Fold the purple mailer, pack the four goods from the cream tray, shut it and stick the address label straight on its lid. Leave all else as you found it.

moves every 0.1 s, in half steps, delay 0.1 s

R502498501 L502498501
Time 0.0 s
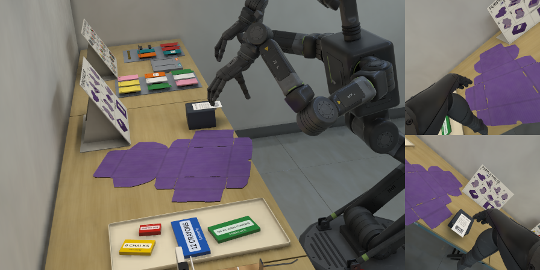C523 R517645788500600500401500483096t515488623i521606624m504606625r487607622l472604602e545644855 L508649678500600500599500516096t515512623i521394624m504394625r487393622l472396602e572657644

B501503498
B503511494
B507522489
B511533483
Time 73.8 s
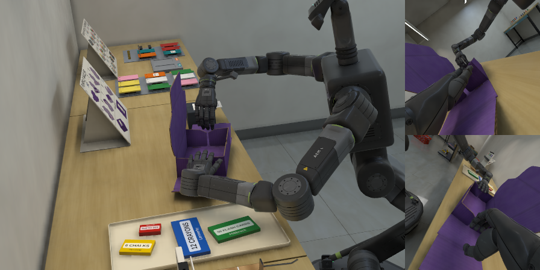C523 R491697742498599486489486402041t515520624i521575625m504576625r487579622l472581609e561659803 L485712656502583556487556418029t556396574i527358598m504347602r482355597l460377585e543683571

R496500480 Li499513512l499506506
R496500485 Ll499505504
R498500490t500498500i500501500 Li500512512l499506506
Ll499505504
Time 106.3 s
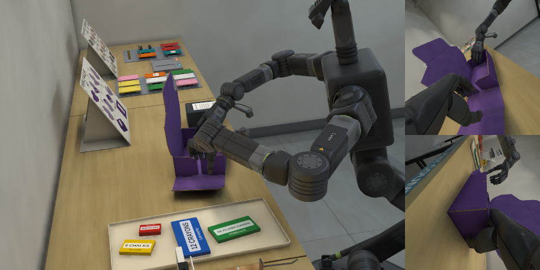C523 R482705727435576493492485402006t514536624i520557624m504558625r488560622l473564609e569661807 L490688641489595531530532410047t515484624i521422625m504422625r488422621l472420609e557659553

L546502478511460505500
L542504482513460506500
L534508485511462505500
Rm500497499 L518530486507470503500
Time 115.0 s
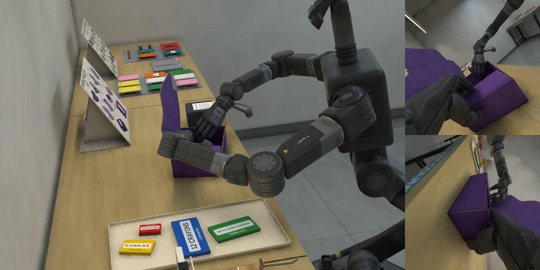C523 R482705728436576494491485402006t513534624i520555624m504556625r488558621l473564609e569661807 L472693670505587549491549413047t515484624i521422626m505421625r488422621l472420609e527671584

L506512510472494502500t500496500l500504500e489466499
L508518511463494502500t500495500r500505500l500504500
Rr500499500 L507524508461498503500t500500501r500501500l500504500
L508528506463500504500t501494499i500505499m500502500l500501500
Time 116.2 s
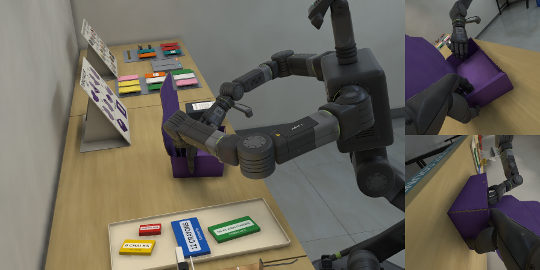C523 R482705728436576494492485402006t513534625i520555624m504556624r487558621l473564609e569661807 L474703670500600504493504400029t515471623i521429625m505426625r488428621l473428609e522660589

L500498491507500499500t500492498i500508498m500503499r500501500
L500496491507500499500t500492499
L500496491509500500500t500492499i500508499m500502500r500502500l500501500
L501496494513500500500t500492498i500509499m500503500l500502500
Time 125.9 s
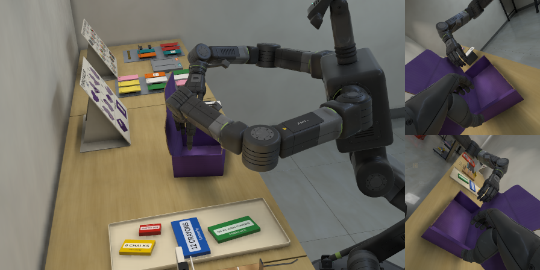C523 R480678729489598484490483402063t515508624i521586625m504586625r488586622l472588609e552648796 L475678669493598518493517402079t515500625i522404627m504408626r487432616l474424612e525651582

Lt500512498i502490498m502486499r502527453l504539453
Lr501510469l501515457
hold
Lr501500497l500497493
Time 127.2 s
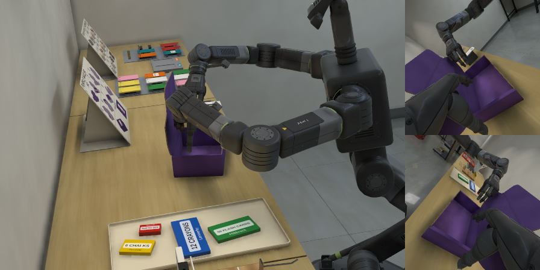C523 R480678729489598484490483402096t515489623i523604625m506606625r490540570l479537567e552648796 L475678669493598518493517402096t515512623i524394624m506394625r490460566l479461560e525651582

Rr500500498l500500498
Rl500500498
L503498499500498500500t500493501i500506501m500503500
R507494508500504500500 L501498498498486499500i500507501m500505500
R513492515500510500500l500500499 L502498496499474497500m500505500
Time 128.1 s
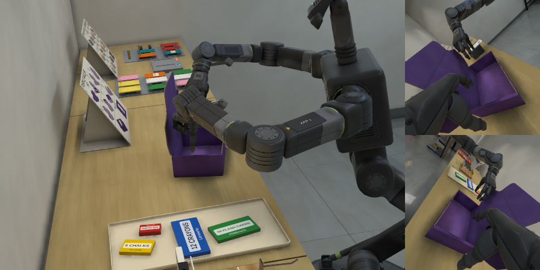C523 R483676733489598484481482403096t515488623i523604625m506606625r490540566l478539560e557647800 L475678667492599514518515403089t515505624i524401625m506401625r490460566l479461560e528649577

R515492520500514500500 L501500479497466496500e517482477
R517490521498512499500 L505500476497466496500
R517490519499512497500 L503498470497464496500
R517492521499512497500 L504500469498464495500
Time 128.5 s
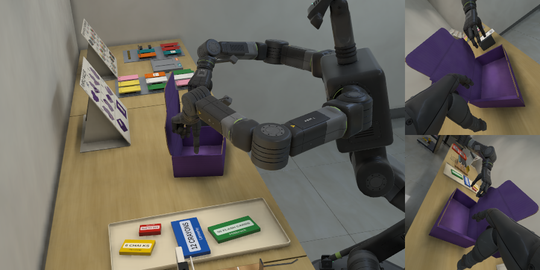C523 R486675737488598484473482405096t515488623i523604625m506606625r490540566l478539560e562647804 L475678663492599511540513409089t515505624i524401625m506401625r490460566l479461560e532645572

R515492520501512498500 L503500466498464495500
R515492520500512500500e525490517 L504500464497466496500
R517490521498512499500 L503500461497466496500e518490482
R517490521498514499500 L502500459497464496500e521488479
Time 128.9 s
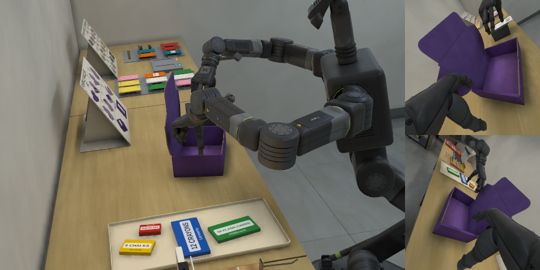C523 R489674742488598485464482409096t515488623i523604625m506606625r490540566l478539560e568645808 L475679655493600507564510424089t515505624i524401625m506401625r490460566l479461560e536644568

R517488521498512499500 L503498457497464496500
R517492521501512498500 L504500453498466495500
R515492520501512498500 L503502453498466495500
R515490520501514498500 L502502450498464495500
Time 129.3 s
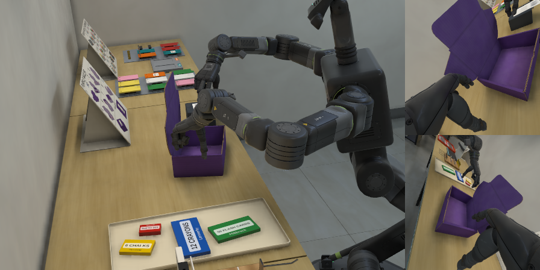C523 R491672746488598486457482412096t515488623i523604625m506606625r490540566l478539560e573644810 L476679647494600505579507439089t515505624i524401625m506401625r490460566l479461560e540643564

R515490520498514499500 L504502451497464496500
R517490521498512499500 L504500449497466496500
R517492521498512499500 L503500446497466496500
R515492520501512498500 L502500445498466495500
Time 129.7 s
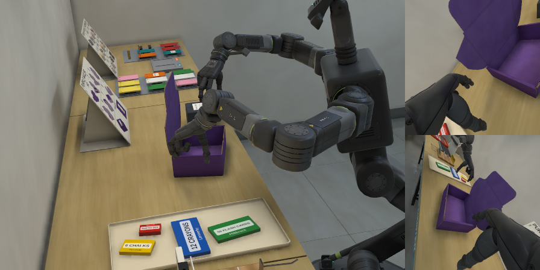C523 R494671750487598486449481416096t515488623i523604625m506606625r490540566l478539560e578644812 L476680637496600502592504460089t515505624i524401625m506401625r490460566l479461560e544643560

R515490520501512498500 L502502445498464495500
R515490520501512498500 L503502444497466496500
R517490521498512499500 L502502439497470496500e523494484
R517492519498512499500 L501502434497474496500
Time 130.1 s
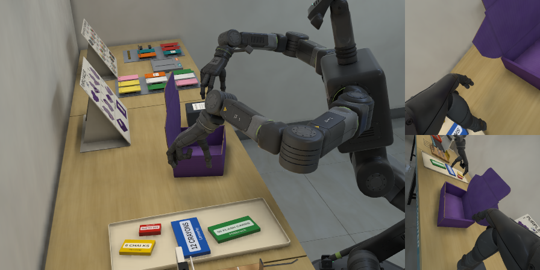C523 R497669754487598487441482421096t515488623i523604625m506606625r490540566l478539560e583644814 L476680625499600500599501483089t515505624i524401625m506401625r490460566l479461560e549642557

R517490521498512499500 L500502425498476499500
R515490520501512498500 L498504415500478500500
R515490520501512498500 L497504403500480500500
R515492520499512497500 L494504395500480500500
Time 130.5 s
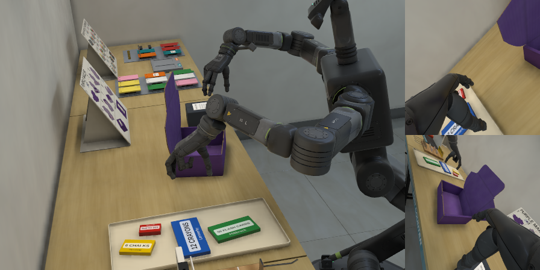C523 R500668758487598488435482426096t515488623i523604625m506606625r490540566l478539560e588644815 L476681610500600500600500499089t515505624i524401625m506401625r490460566l479461560e556644552

R517492521498514499500 L494504391500480500500
R517492521500514500500 L494504386500480500500
R516492518500512500500 L495504394497480501500
R512492517499508497500 L496504407497484501500
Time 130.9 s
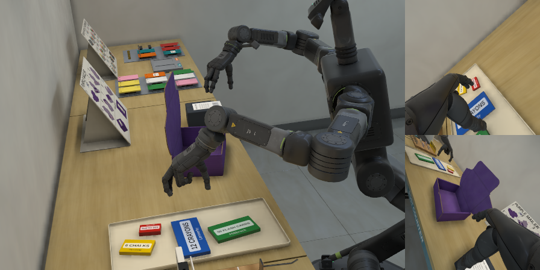C523 R502667763486598488428482433096t515488623i523604625m506606625r490540566l478539560e593644817 L474683588500600500599500513089t515505624i524401625m506401625r490460566l479461560e565646548

R509494513499506497500 L496502434500488500500
R506496510500504500500 L498500457500492500500
L501498480
hold
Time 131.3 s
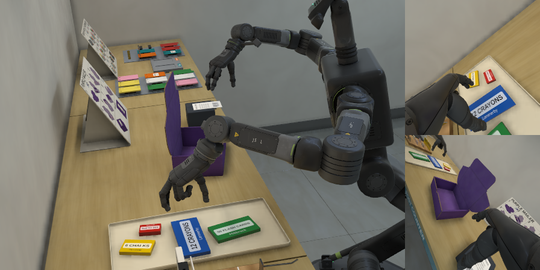C523 R504666765487598489426482436096t515488623i523604625m506606625r490540566l478539560e595644817 L473684576501600500598499521089t515505624i524401625m506401625r490460566l479461560e568646547

hold
hold
hold
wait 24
L497536501t500499500i500501500m500501500
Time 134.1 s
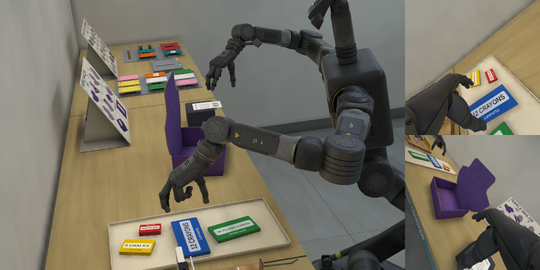C523 R504666765487598489426482436096t515488623i523604625m506606625r490540566l478539560e595644817 L473684576500600500598500521089t515505624i524402625m506401625r490460566l479461560e568646547

L495574502
L495590502500498500500
L497572501
L500556500
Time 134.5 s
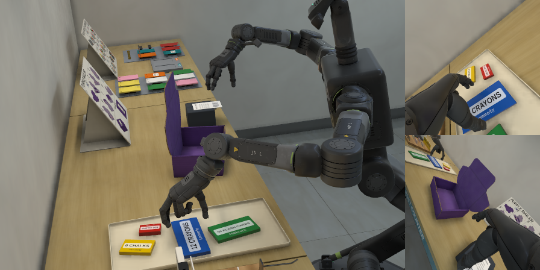C523 R504666765487598489426482436096t515488623i523604625m506606625r490540566l478539560e595644817 L472700576500600500598500521087t515504624i524403625m506402625r490460566l479461560e568648547

L502546501e498498499
L502532501
L498518499
L496510498
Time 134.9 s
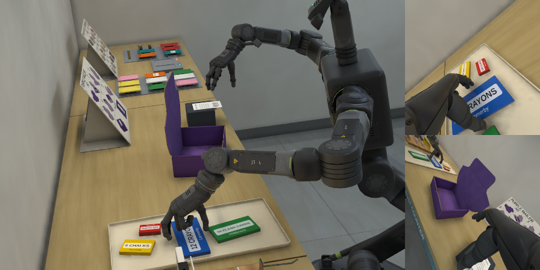C523 R504666765487598489426482436096t515488623i523604625m506606625r490540566l478539560e595644817 L472706576500600500598500521087t515504624i524403625m506402625r490460566l479461560e567648548

L494506499
L494502499
L494502499
L496500498
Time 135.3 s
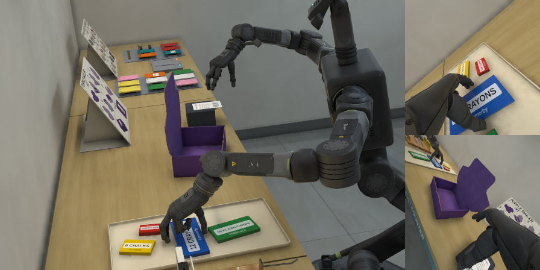C523 R504666765487598489426482436096t515488623i523604625m506606625r490540566l478539560e595644817 L470707575500600500598500521087t515504624i524403625m506402625r490460566l479461560e566649548

L498500499
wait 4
Lt500497500i500502500m500501500
Lt500493500i500505500m500505500
Li500505500
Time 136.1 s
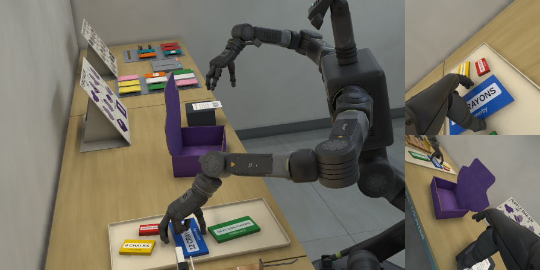C523 R504666765487598489426482436096t515488623i523604625m506606625r490540566l478539560e595644817 L470707575500600500598500521083t515502624i524405625m506403625r490460566l479461560e566649548

Lt500493500i500505500m500505500
Lt500493500i500505500m500505500
Lt500493500i500505500m500505500
Lt500499500i500501500m500505500
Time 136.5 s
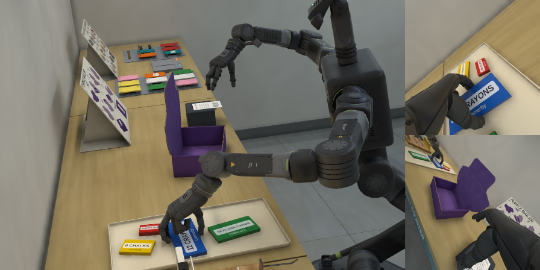C523 R504666765487598489426482436096t515488623i523604625m506606625r490540566l478539560e595644817 L470707575500600500598500521073t515496624i524409625m506408625r490460566l479461560e566649548

Lm500505500
Lt500493500i500504500m500502500r500500499
Lt500484500i499507500m500505500r500500497l500500498
Lt501478500i499510501m500508500l501500497
L502482501r500500497
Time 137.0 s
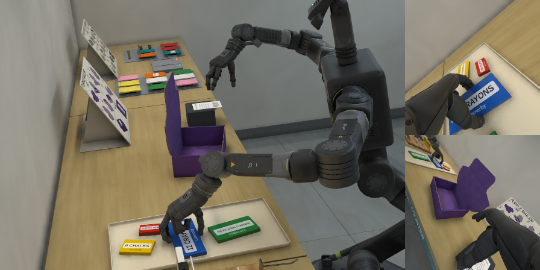C523 R504666765487598489426482436096t515488623i523604625m506606625r490540566l478539560e595644817 L470707575500600499598500521070t515495624i524409625m506409625r490460564l479461558e566649548

L502460501t501480499i500512500m500510499r500500497l501499497
L501442503500502500500m500510499r500500497
L501442503500504500500i499512500r500500497l500500498
L503448517500510500500r500500497l500500498
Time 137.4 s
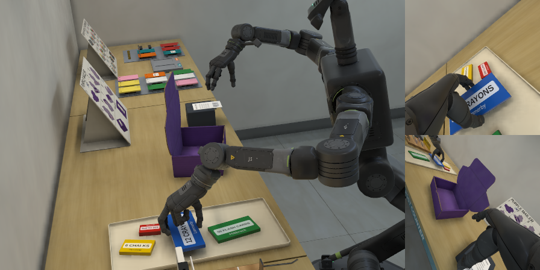C523 R504666765487598489426482436096t515488623i523604625m506606625r490540566l478539560e595644817 L470699576500600500598500520070t515494624i524410625m506410625r490460561l479460555e566648548

L505450536500514500500
L508450562500518500500r500499497l500499498
L510452580500520500500
L511454598500520500500
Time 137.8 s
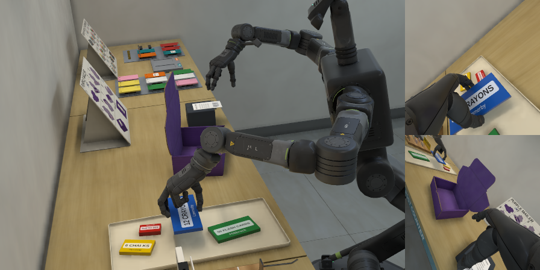C523 R504666765487598489426482436096t515488623i523604625m506606625r490540566l478539560e595644817 L471690586500600500600500509070t515494624i524409625m506410625r490459558l479460553e564646549

L513458608500518500500r499499499l500499499
L514464615500518500500
L514468615500518500500e450482527
L515476613500518500500r500499499l500499499e448480531
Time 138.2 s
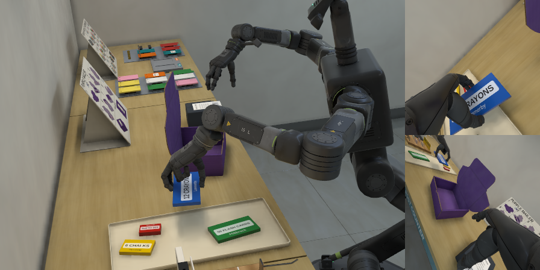C523 R504666765487598489426482436096t515488623i523604625m506606625r490540566l478539560e595644817 L473683608500600499600500496070t515494624i524409625m506410625r490458557l478459552e555644553

L517482608500518500500e449482533
L518490602501514498500e447488537
L518494597e449488538
L521498592502500501500
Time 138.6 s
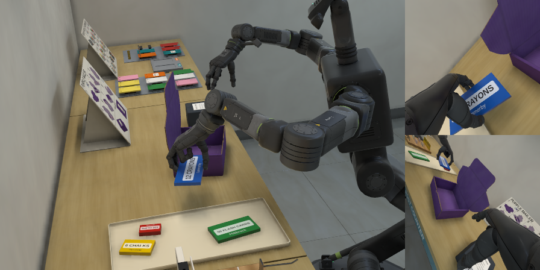C523 R504666765487598489426482436096t515488623i523604625m506606625r490540566l478539560e595644817 L477680631501600499599499487070t515494624i524409625m506410625r490458556l478458551e545641560

L523498595
L521498594
L518498593500498500500
L515498594e443484568
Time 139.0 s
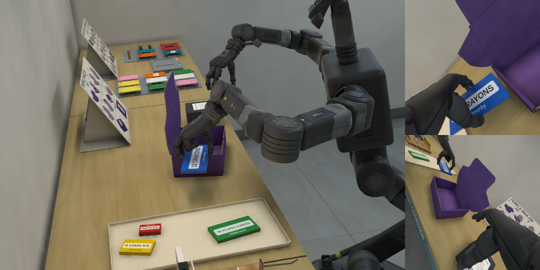C523 R504666765487598489426482436096t515488623i523604625m506606625r490540566l478539560e595644817 L480681648500600500599500488070t515494624i524409625m506410625r490458556l478458551e534639571

L515498594500498500500e445484574
L512498592500498500500e450482578
L512500592500498500500
L511500594500498500500
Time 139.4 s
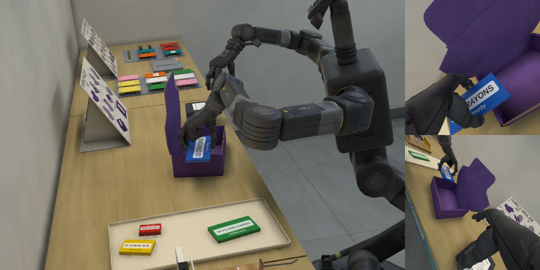C523 R504666765487598489426482436096t515488623i523604625m506606625r490540566l478539560e595644817 L482681667500600499599500490070t515494624i524409625m506410625r490458556l478458551e523636586

L511502594500498500500
L508504595502496501500
L506504594e471498593
L503504586e478494592
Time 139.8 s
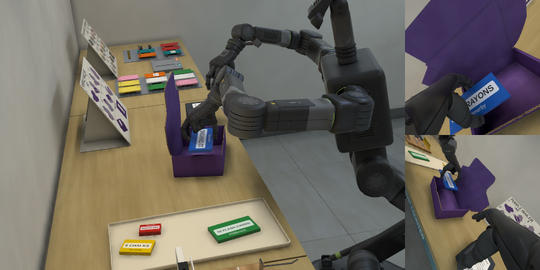C523 R504666765487598489426482436096t515488623i523604625m506606625r490540566l478539560e595644817 L484682686500600500600500492070t515494624i524409625m506410625r490458556l478458551e516636604

L501502576500498500500
L501502558
L503502539
L502500519
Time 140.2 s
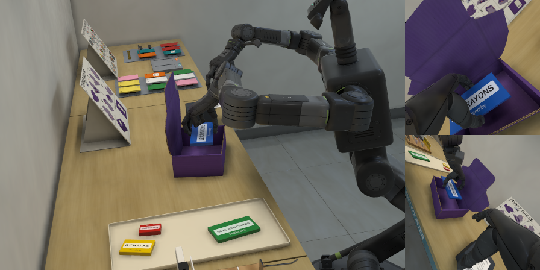C523 R504666765487598488426482436096t515488623i523604625m506606625r490540566l478539560e595644817 L484683699501600499600499493070t515494624i524409625m506410625r490458556l478458551e514635617

hold
hold
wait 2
L502496496
L503496495
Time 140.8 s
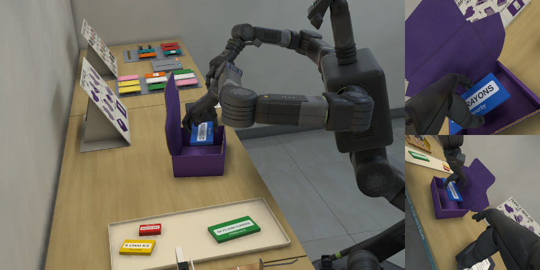C523 R504666765487598488426482436096t515488623i523604625m506606625r490540566l478539560e595644817 L484683700500600499600500493070t515494624i524409625m506410625r490458556l478458551e514636618

hold
hold
Lt502480498r500499500
hold
hold
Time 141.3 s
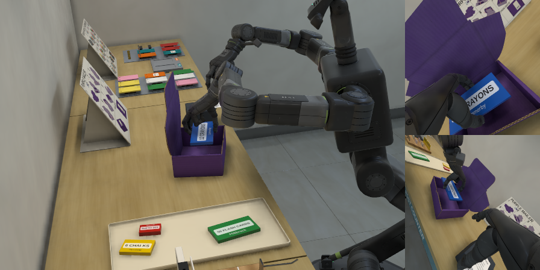C523 R504666765487598488426482436096t515488623i523604625m506606625r490540566l478539560e595644817 L484683699500600500600500493070t516494624i524409625m506410625r490457556l478458551e514636618

hold
hold
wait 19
L503530499
L504564502t500480499i500511500m499509499
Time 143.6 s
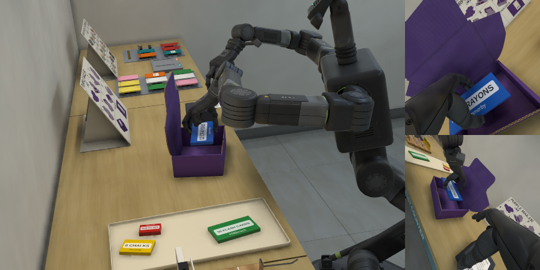C523 R504666765487598488426482436096t515488623i523604625m506606625r490540566l478539560e595644817 L484685699500600500600500493070t516494624i524409625m506410625r490457556l478458551e514637618

L504588502e495544506
L502584501e497540507
L503572499e497536505
L503556499e498532504
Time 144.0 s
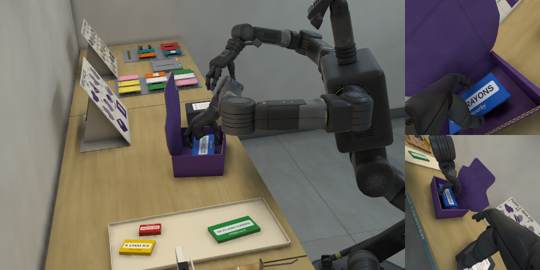C523 R504666765487598488426482436096t515488623i523604625m506606625r490540566l478539560e595644817 L484700700501600499600499493070t515495624i524410625m506410625r490457556l478458551e513645619

L501536498
L501522498
L501510498
hold
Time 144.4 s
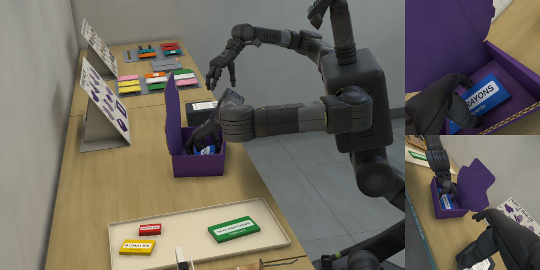C523 R504666765487598488426482436096t515488623i523604625m506606625r490540566l478539560e595644817 L484707700500600500600500493070t515495624i524410625m506410625r490457556l478458551e513648619

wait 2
Lt501485500i500508501m500506500
Lt500495500i500503500m500502500
Lt500501500i500499500m500499500
Lt500501500
Lt500501500i500498500m500498500
Lt500502500i500497500m500497500
Lt500506500i500494500m500493500r500501501l500501501
Lt500507500m500490500r500500503l500500503
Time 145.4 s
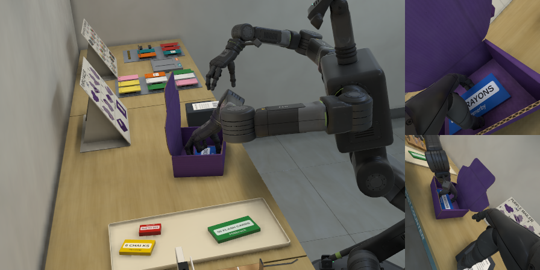C523 R504666765487598488426482436096t515488623i523604625m506606625r490540566l478539560e595644817 L484707700500600499600500493078t515499624i524405625m506408624r490457556l478458551e513648619

Lt500504500m500490501r500501504l500501504
Li499500500m501493501r500501503l501502506
L502496496r500503504
L501476498i500501500m501497500r500502504l500501502
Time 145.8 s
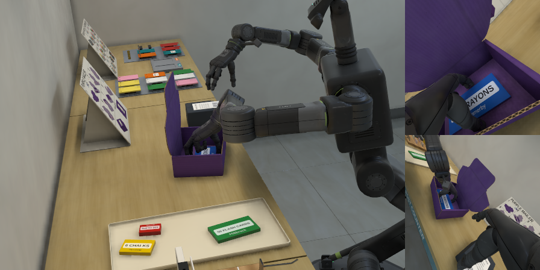C523 R504666765487598488426482436096t515488623i523604625m506606625r490540566l478539560e595644817 L484707700500600499600500493088t515504624i524403625m506399625r490458560l478460556e513648619

L501452498l500500502
L501422494m500503500r500500502
L501406485m500506500r500500502e504448487
L499406473r500500502e507446477
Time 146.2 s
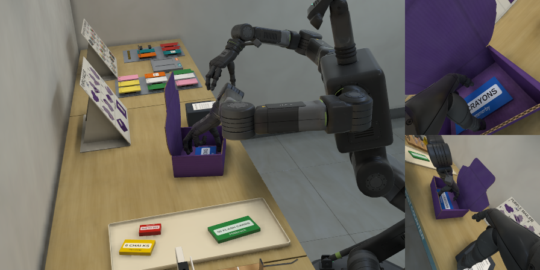C523 R504666765487598488426482436096t515488623i523604625m506606625r490540566l478539560e595644817 L484697699500600500600500493087t515504624i524404625m507399625r490460564l478460559e513642617

L498418462500502500500l501501501e510454465
L498444448500510500500
L496468434500516500500
L496484416500520500500
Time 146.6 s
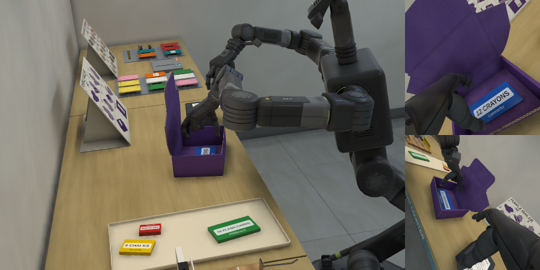C523 R504666765487598488426482436096t515488623i523604625m506606625r490540566l478539560e595644817 L483683691500600499599500489085t515504624i524404625m507403625r490460566l479461560e516636607

L494488402500520500500
L493490390500522500500e544506388
L494492386500522500500e554508386
L495492385500522500500e562512392
